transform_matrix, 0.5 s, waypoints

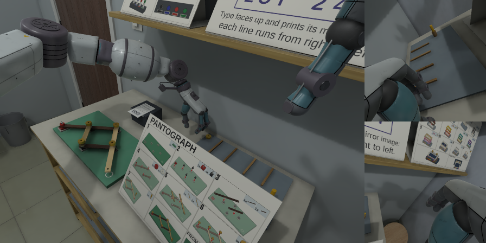R 590 -99 522, 0 -1 -100, 87 -50 0, 119, tips 21 -14 152, 30 130 154, 6 130 155. L 791 406 82, -2 -1 -100, -45 89 0, 35, tips 22 -30 153, 34 -85 155, 9 -85 154. Base. Camera 334 -136 609, 48 66 -58, 83 -56 6
right matrix: 0.500 0.866 -0.002 0.590 0.866 -0.500 -0.009 -0.099 -0.009 0.003 -1.000 0.522; gripper: 0.119; thumb: 0.021 -0.014 0.152; index: 0.030 0.130 0.154; middle: 0.006 0.130 0.155
left matrix: -0.894 -0.448 -0.021 0.791 -0.448 0.894 -0.008 0.406 0.022 0.003 -1.000 0.082; gripper: 0.035; thumb: 0.022 -0.030 0.153; index: 0.034 -0.085 0.155; middle: 0.009 -0.085 0.154
base: 0.000 0.000 0.000

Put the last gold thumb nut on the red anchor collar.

right matrix: 0.500 0.866 -0.003 0.590 0.866 -0.500 -0.007 -0.099 -0.008 0.001 -1.000 0.522
left matrix: -0.820 -0.572 -0.002 0.858 -0.572 0.820 0.001 0.385 0.001 0.002 -1.000 0.071
